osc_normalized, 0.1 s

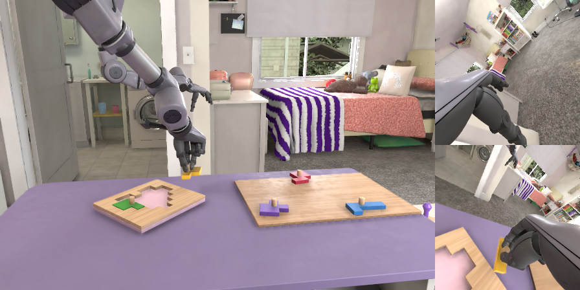R 158 -399 84, 4 1 -100, 72 70 4, 6, tips 15 36 124, 21 59 125, 5 56 124, -12 43 56, -28 40 51. L 548 341 126, 23 27 -94, -96 -12 -26, 96, tips 15 12 123, 26 -105 124, 5 -106 125, -16 -106 122, -40 -102 103. Base. Camera -200 -1284 413, 44 85 -27, 89 -46 -1

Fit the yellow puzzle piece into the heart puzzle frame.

[-0.038, -0.006, 0.000, 0.007, -0.003, 0.114, 1.00, 0.000, 0.000, 0.000, 0.000, 0.000, 0.000, 0.000, 0.000, 0.000, 0.000, 0.000, 0.000, 0.000, 0.000, 0.000, 0.000, 0.000, 0.000, 0.000, 0.000, 0.000, -1.00, 0.000, 0.000, 0.000, 0.000, 0.000, 0.000, 0.000, 0.000, 0.000, 0.000, 0.000, 0.000, 0.000, 0.000, 0.000, 0.000, 0.000, 0.000]
